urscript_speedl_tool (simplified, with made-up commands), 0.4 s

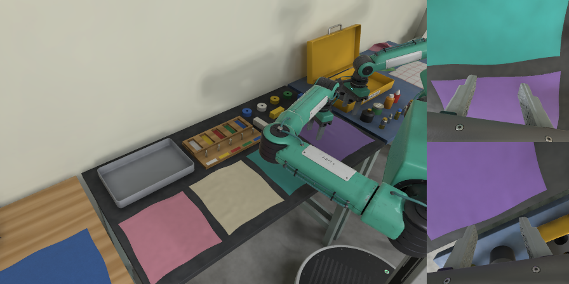R 613 812 1171, 0 100 0, -33 0 94, 57. L 412 814 1000, 0 100 0, -34 0 94, 57. Base. Camera 1748, 0 65 76, 100 0 0

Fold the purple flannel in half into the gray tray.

right: speedl(in_tool([0.021, -0.056, 0.069, 0.00, 0.01, -0.43]), a=5)
right: rq_move(139)
left: speedl(in_tool([-0.079, 0.013, 0.061, 0.01, -0.02, -0.43]), a=5)
left: rq_move(139)
set_base([0.000, 0.000, 0.000])
